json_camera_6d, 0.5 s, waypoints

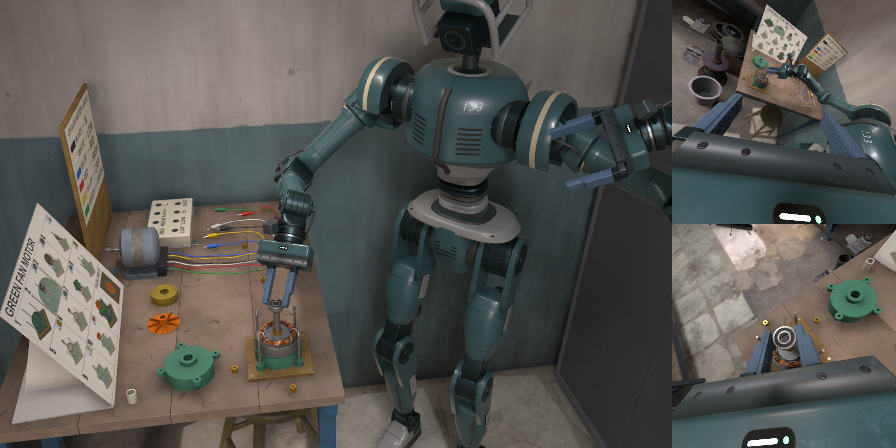R -124 158 1345, -18 95 -25, -97 -13 20, 31. L 394 -113 1112, -89 28 36, -2 -81 58, 110. Base. Camera 973, 0 -86 -51
{"right": {"position": [-0.124, 0.158, 1.345], "rotation": [-0.159, -0.283, -0.946, -0.971, -0.128, 0.202], "gripper": 0.031}, "left": {"position": [0.394, -0.113, 1.112], "rotation": [-0.459, -0.512, -0.726, -0.016, -0.812, 0.583], "gripper": 0.110}, "base": [0.000, 0.000, 0.000]}

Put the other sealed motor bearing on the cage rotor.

{"right": {"position": [-0.124, 0.168, 1.349], "rotation": [-0.163, -0.280, -0.946, -0.971, -0.124, 0.204], "gripper": 0.022}, "left": {"position": [0.394, -0.113, 1.112], "rotation": [-0.459, -0.512, -0.726, -0.016, -0.812, 0.583], "gripper": 0.110}, "base": [0.000, 0.000, 0.001]}
